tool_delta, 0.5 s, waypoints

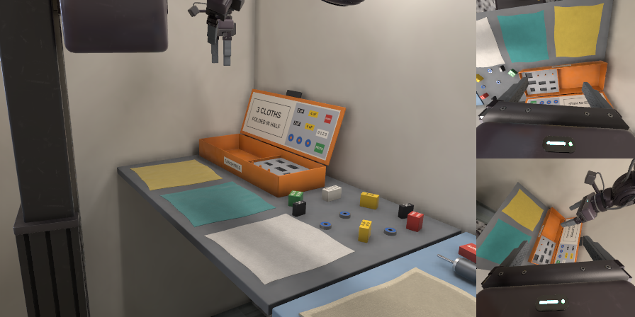R -41 -23 1125, -11 62 78, 39 -69 61, 110. L -54 86 1356, 0 100 0, -34 0 94, 110. Base. Camera 1278, 0 29 96, 100 -1 0

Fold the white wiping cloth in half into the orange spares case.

R430524498473488554500 L500500500 B500500500
